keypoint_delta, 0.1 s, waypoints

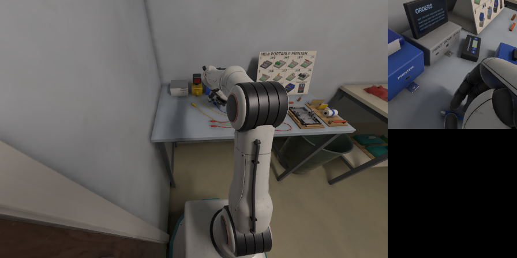R 145 536 763, -24 91 33, 94 14 31, 0, tips 24 51 155, 25 83 157, 9 61 105, -14 57 93, -30 56 85. Base. Camera 562, 0 73 68, 100 0 0

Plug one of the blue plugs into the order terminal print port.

R509503500498499501490497499t500498500i500499500m500500500r500500500l500500500 B500500500
